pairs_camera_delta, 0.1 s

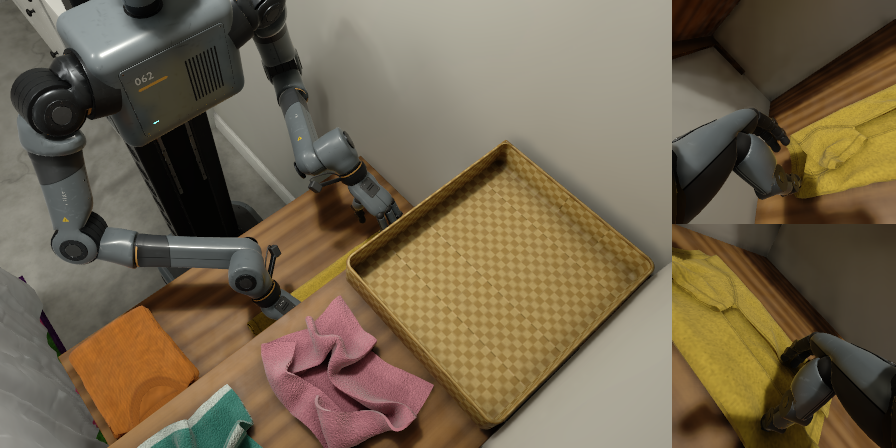R -90 234 1256, 0 50 86, 84 47 -27, 81, tips 17 -2 124, 28 96 125, 6 96 124, -17 96 121. L 89 1 1272, 8 56 83, -80 -46 39, 46, tips 17 -16 124, 26 -78 125, 6 -78 124, -15 -78 121. Base. Camera 2010, 2 -49 -87

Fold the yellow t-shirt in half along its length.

R: position x=-12 y=-3 z=+4 rotation rx=-0.1 ry=+2.0 rz=+3.5 grip=+1 thumb thumb_x=+1 thumb_y=-1 thumb_z=+0 index index_x=+0 index_y=+0 index_z=+0 middle middle_x=+0 middle_y=-1 middle_z=+0 ring ring_x=+0 ring_y=-1 ring_z=+0 | L: position x=+0 y=+0 z=+0 thumb thumb_x=+0 thumb_y=+0 thumb_z=+0 index index_x=+0 index_y=+0 index_z=+0 middle middle_x=+0 middle_y=+0 middle_z=+0 ring ring_x=+0 ring_y=+0 ring_z=+0 | base forward=+0 left=+0 turn_left=+0.0
